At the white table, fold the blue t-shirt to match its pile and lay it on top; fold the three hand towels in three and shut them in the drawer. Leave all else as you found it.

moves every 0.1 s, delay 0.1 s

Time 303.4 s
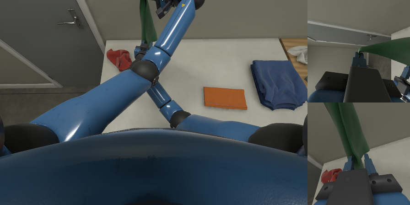C569 R495650405516531594599501483034e533637286 L490588411417523551520597488003e496598318 E500569

hold
hold
hold
hold
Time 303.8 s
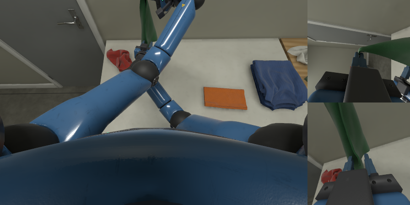C569 R495650405516531594599501483034e533637286 L490588411417523551520597488003e496598318 E500569

hold
hold
R500499500500500500488
hold
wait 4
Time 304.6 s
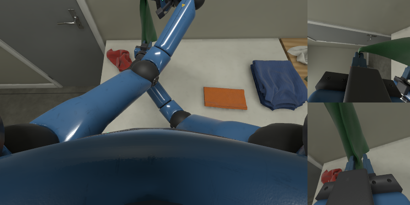C569 R495650405516531594599501483022e533637286 L490588411417523551520597488003e496598318 E500569

R499500500500500500488
hold
hold
R499500499500500500495
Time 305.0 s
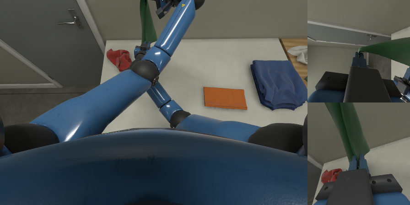C569 R495650405516531594599501483010e533637286 L490588411417523551520597488003e496598318 E500569

R499500499500500500495
hold
hold
hold
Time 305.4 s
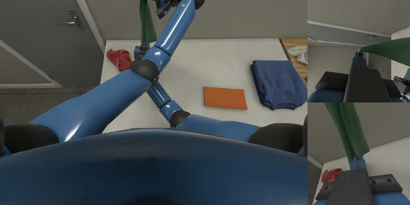C569 R495650405516531594599501483004e533637286 L490588411417523551520597488003e496598318 E500569

hold
hold
hold
hold
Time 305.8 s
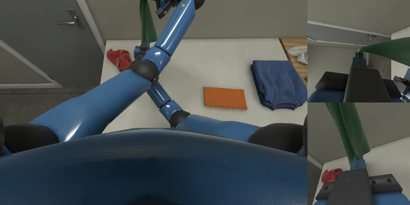C569 R495650405516531594599501483004e533637286 L490588411417523551520597488003e496598318 E500569

hold
hold
hold
hold
